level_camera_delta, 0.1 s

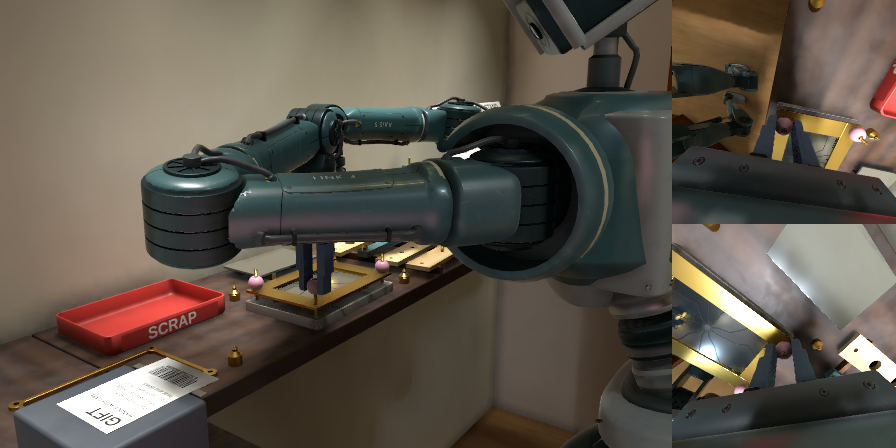R -22 278 1029, 0 100 0, -27 0 96, 22. L -34 276 820, 0 100 1, -79 -1 61, 22. Base. Camera 1191, 0 23 97, 100 2 0

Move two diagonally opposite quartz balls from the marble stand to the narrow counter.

R502474501500500500478 L498472498500500500478 B500500500
